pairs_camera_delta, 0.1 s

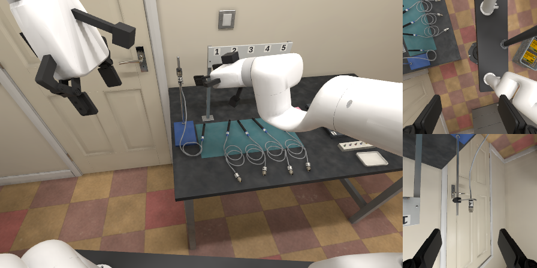R 20 -192 645, -73 -16 67, -63 55 -55, 89. L -184 -75 364, 22 74 64, -11 67 -74, 89. Camera 689, 0 -71 -71

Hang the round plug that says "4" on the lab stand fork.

done
